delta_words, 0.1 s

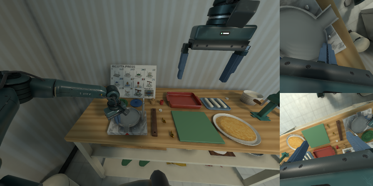R 182 113 255, 0 100 0, -99 0 17, 110. L -132 459 366, 0 100 0, -77 0 -63, 2. Base. Head 10 34. Camera 1394, 0 56 83, 100 0 0

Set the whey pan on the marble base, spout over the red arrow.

R right 0 L right 1 down 10 near 2 tipaway 0 close 2
